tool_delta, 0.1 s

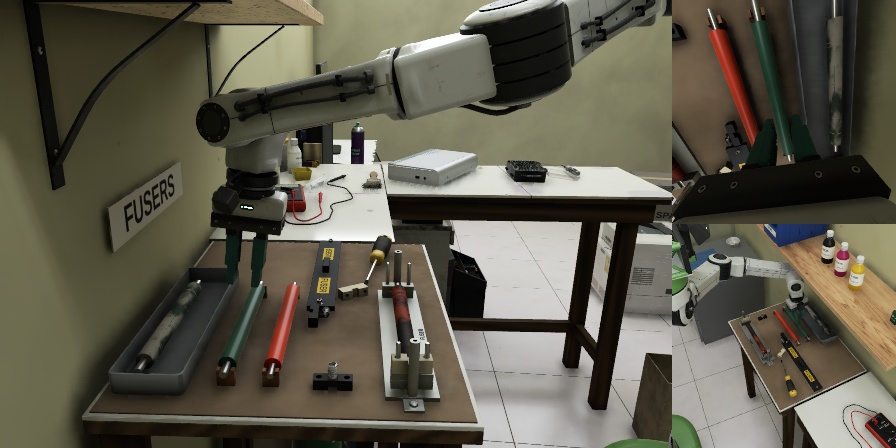R -129 313 738, -12 99 0, -99 -12 4, 24. Base. Camera 398, 0 31 95, 100 0 0

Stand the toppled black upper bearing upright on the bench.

R494448495508499500500 B500500500
